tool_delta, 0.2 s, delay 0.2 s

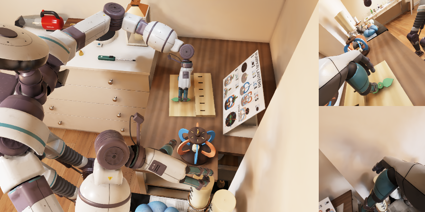R 71 727 368, 55 66 51, 67 2 -74, 119, tips 21 -14 152, 30 130 154, 6 130 155. L 101 1170 1003, -1 100 -2, 1 2 100, 36, tips 22 -30 153, 34 -86 154, 9 -86 154. Base. Camera 1253, -2 79 62, 100 3 0

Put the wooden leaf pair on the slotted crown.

R500500500t500500500i500500500m500500500 L503519529499500503501t500500500i500500500m500500500 B500500500
